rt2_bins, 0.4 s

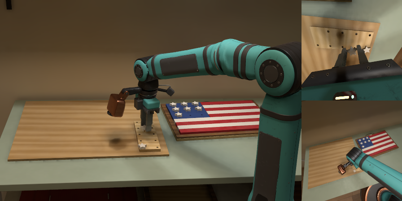R 430 420 79, 0 0 -100, -81 -58 0, 31. Camera -910 201 823, 89 14 -43, 17 -98 5

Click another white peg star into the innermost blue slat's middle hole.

0 185 90 143 128 128 132 191
